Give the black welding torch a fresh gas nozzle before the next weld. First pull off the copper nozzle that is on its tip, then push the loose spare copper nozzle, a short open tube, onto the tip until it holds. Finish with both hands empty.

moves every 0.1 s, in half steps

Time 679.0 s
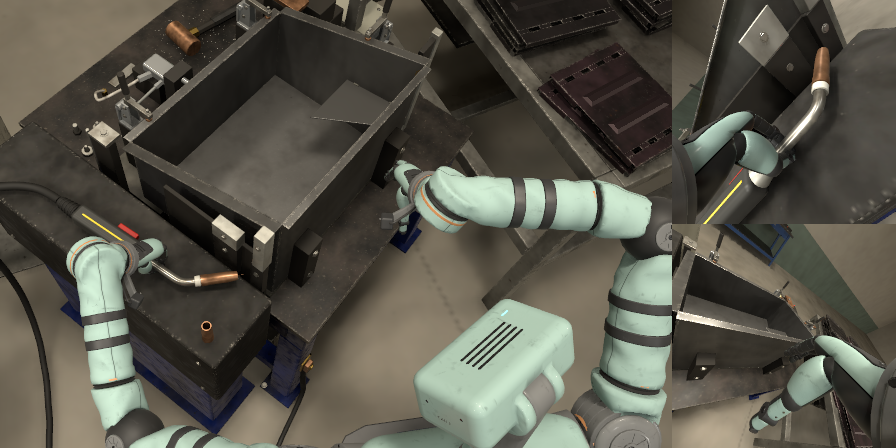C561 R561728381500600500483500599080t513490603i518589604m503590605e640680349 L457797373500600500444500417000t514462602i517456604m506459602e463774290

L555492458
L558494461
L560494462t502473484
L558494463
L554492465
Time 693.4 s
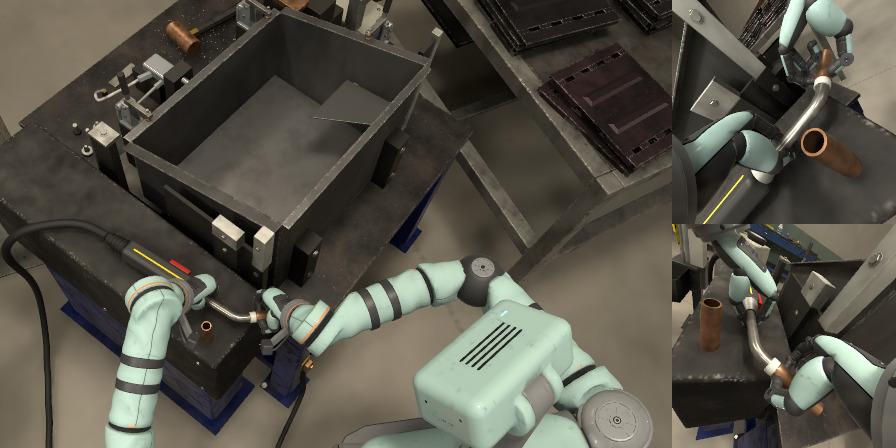C561 R509795351472595490467500594005t519528590i515554593m505538553e601746355 L482796358500600500443500418000t516460601i518455605m506460602e463780273

R517498496
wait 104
R512496495
hold
hold
hold
R512498495
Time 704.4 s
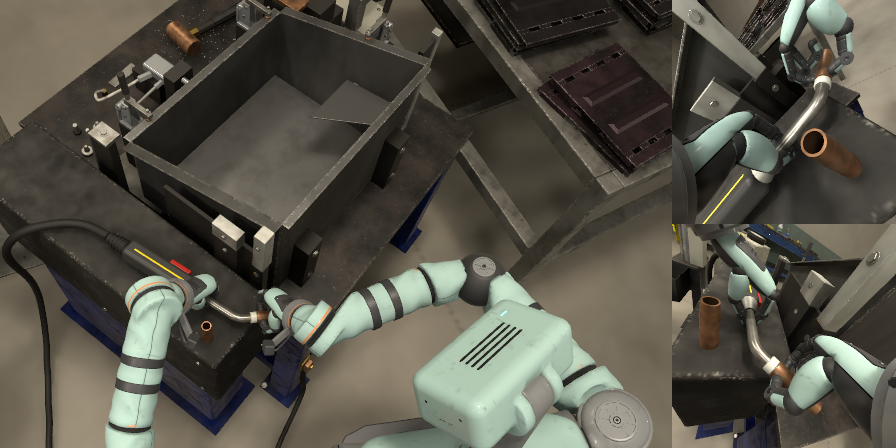C561 R510795351472595490467500594005t520528590i515554593m505538553e601746356 L482796358500600500443500418000t516460601i518455605m506460602e463780273

hold
hold
R514496496
hold
hold
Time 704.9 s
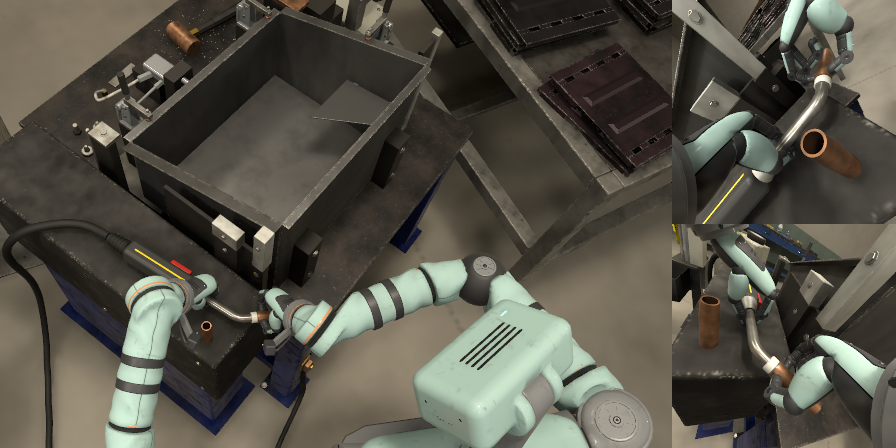C561 R510795351472595490467500594005t520528590i515554593m505538553e602746356 L482796358500600500443500418000t516460601i518454605m506460602e463780273

R512498495
hold
hold
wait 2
R512498495
Li497526485
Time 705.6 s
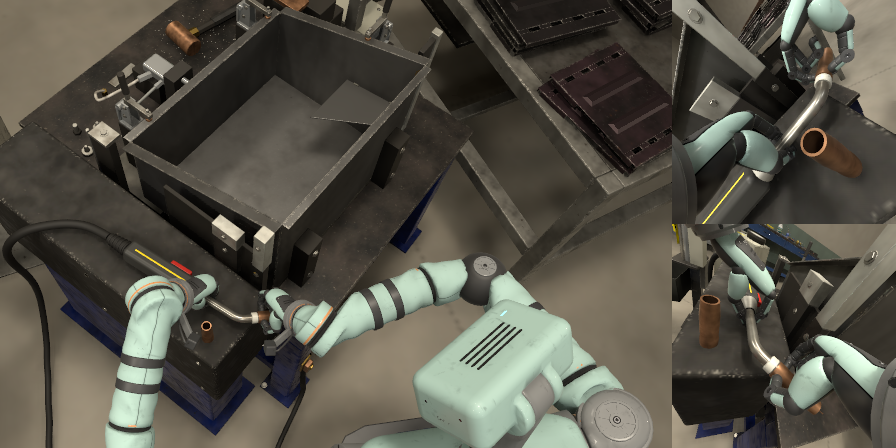C561 R511795351472595490467501594005t520528590i515554593m505538553e602746356 L482797358500600500443500418000t516459601i518454605m507459603e463780273

hold
hold
R512498495
hold
R511498496
R511498496
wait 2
R512498495
hold
